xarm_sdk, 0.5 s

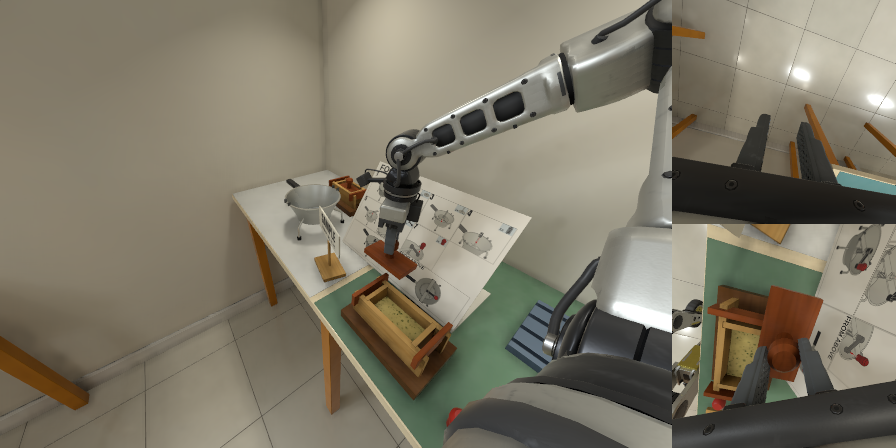R 379 -369 183, 0 0 -100, 52 -85 0, 31. L 400 400 316, 0 0 -100, -14 99 0, 30. Base. Head -33 34. Camera 115 -48 504, 70 -45 -56, -54 -84 0
right.set_servo_cartesian([379.2, -368.7, 182.8, 179.9, 0.1, 31.5])
right.set_gripper_position(238)
left.set_servo_cartesian([400.1, 399.8, 315.7, 179.9, -0.2, -172.2])
left.set_gripper_position(230)
base.move(0.0, 0.0, 0.0)
head.move(-32.9, 34.0)

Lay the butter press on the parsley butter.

right.set_servo_cartesian([378.9, -368.7, 183.1, 179.9, 0.1, 31.5])
right.set_gripper_position(0)
left.set_servo_cartesian([399.8, 399.9, 315.9, 179.9, -0.1, -172.2])
base.move(-92.0, -0.2, 0.5)
